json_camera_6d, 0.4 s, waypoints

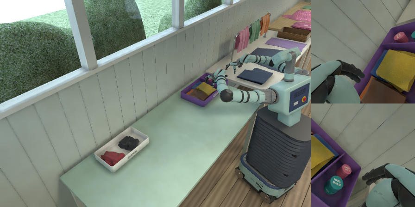R 705 -307 2158, -5 75 66, -69 -50 51, 79, tips 12 -7 104, 18 85 105, 3 85 105. L 475 -175 2011, -2 72 69, 49 61 -63, 70, tips 13 2 104, 18 -81 105, 3 -81 105. Base. Camera 1267, -5 -80 -59
{"right": {"position": [0.705, -0.307, 2.158], "rotation": [-0.718, 0.438, -0.542, -0.695, -0.503, 0.514], "gripper": 0.079, "thumb": [0.012, -0.007, 0.104], "index": [0.018, 0.085, 0.105], "middle": [0.003, 0.085, 0.105]}, "left": {"position": [0.475, -0.175, 2.011], "rotation": [0.873, -0.328, 0.362, 0.488, 0.609, -0.625], "gripper": 0.070, "thumb": [0.013, 0.002, 0.104], "index": [0.018, -0.081, 0.105], "middle": [0.003, -0.081, 0.105]}, "base": [0.000, 0.000, 0.000]}

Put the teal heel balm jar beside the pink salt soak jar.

{"right": {"position": [0.717, -0.306, 2.150], "rotation": [-0.730, 0.431, -0.531, -0.683, -0.504, 0.529], "gripper": 0.079, "thumb": [0.012, -0.006, 0.105], "index": [0.018, 0.085, 0.105], "middle": [0.003, 0.084, 0.105]}, "left": {"position": [0.475, -0.175, 2.011], "rotation": [0.873, -0.328, 0.362, 0.488, 0.609, -0.625], "gripper": 0.071, "thumb": [0.013, 0.003, 0.104], "index": [0.018, -0.081, 0.105], "middle": [0.004, -0.081, 0.105]}, "base": [0.000, 0.000, 0.000]}
